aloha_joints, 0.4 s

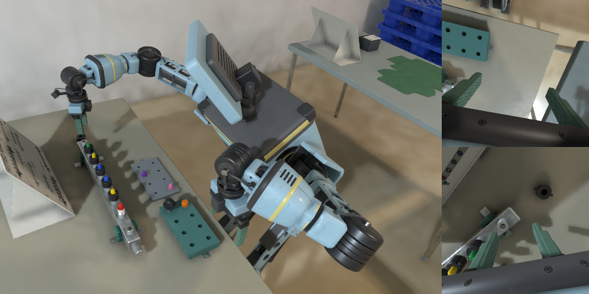R joints 150 62 -117 78 -76 90 40, 548 -486 130, -1 2 -100, -45 -89 -1, 58. L joints 158 63 -92 121 120 -107 62, 382 291 256, 0 0 -100, 0 100 0, 110. Torso joints 328. Base. Camera 783 802 994, -46 -65 -60, -85 52 8
[2.761, 1.096, -1.614, 2.110, 2.092, -1.859, 1.083, 1.00, 2.611, 1.078, -2.044, 1.365, -1.330, 1.574, 0.704, 0.52, 0.328, 0.000, 0.000, 0.000]

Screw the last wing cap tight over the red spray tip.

[2.760, 1.096, -1.614, 2.110, 2.091, -1.859, 1.083, 1.00, 2.485, 1.119, -2.073, 1.178, -1.350, 1.464, 0.231, 0.52, 0.329, 0.000, 0.000, 0.000]
